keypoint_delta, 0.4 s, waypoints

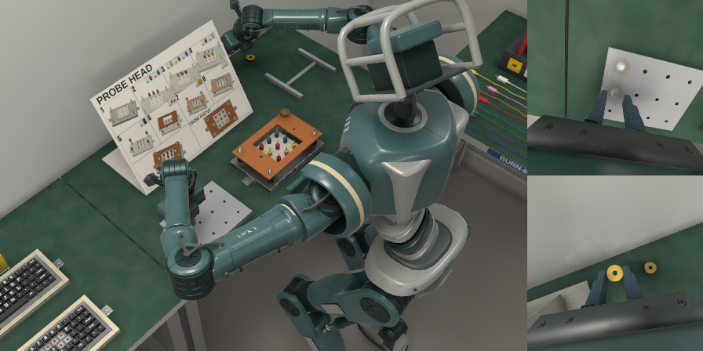R -109 1263 1502, -34 85 41, 78 1 63, 27. L -203 1304 881, 0 100 0, 68 0 74, 28. Base. Camera 1357, -1 78 62, 100 1 0

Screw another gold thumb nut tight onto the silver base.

R514412467509500503464500473 L500500500500500500500500500 B500500500
